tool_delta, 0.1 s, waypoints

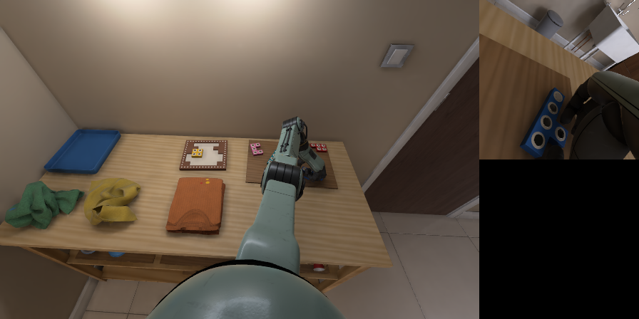R 310 753 561, -8 99 -12, 85 0 -53, 21, tips 22 28 129, 23 83 130, 8 52 90, -13 48 79. Base. Camera 765, 0 75 66, 100 0 0

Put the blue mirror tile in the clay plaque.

R500500502500500499493t500505500i500495500r500501499 B500500501
